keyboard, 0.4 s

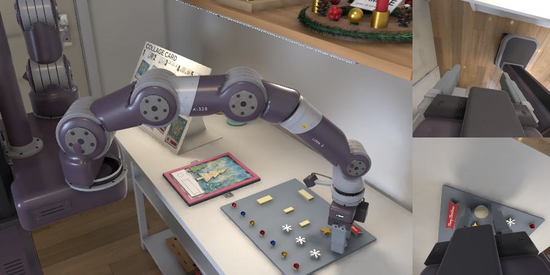R 297 687 739, 4 100 1, -51 3 -86, 46. L -518 593 1324, 0 100 -1, 49 -1 -87, 94. Base. Camera 1495, -1 48 88, 100 3 0

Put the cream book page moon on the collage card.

R> x46
